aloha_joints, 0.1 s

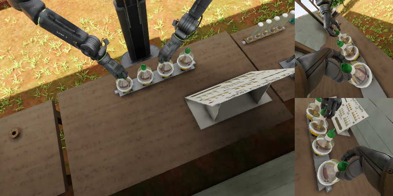R joints 103 58 -135 108 72 -21 22, 501 -234 153, -2 -1 -100, 78 62 -2, 35, tips 13 15 104, 20 63 105, 6 63 105, -9 35 52, -18 33 47. L joints 90 28 -116 91 109 -30 -31, 504 14 155, 1 1 -100, -17 99 1, 34, tips 13 -16 104, 20 -62 105, 5 -63 105, -9 -34 52, -18 -33 48. Torso joints 814. Base. Camera 957 -201 841, -38 6 -92, 35 93 -8
[1.568, 0.491, -2.020, 1.593, 1.894, -0.525, -0.539, 0.42, 0.013, -0.016, 0.104, 0.020, -0.062, 0.105, 0.005, -0.063, 0.105, -0.009, -0.034, 0.052, -0.018, -0.033, 0.048, 1.806, 1.014, -2.352, 1.879, 1.250, -0.375, 0.376, 0.43, 0.013, 0.015, 0.104, 0.020, 0.063, 0.105, 0.006, 0.063, 0.105, -0.009, 0.035, 0.052, -0.018, 0.033, 0.047, 0.814, 0.000, 0.000, 0.000]

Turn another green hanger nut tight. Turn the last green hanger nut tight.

[1.722, 0.439, -2.239, 1.712, 1.472, -0.317, 0.221, 0.42, 0.013, -0.016, 0.104, 0.020, -0.063, 0.105, 0.005, -0.063, 0.105, -0.009, -0.034, 0.054, -0.018, -0.033, 0.049, 1.708, 1.033, -2.213, 1.757, 1.906, -0.444, -0.548, 0.43, 0.013, 0.015, 0.104, 0.020, 0.063, 0.105, 0.005, 0.063, 0.105, -0.009, 0.034, 0.053, -0.018, 0.033, 0.049, 0.815, 0.000, 0.000, 0.000]
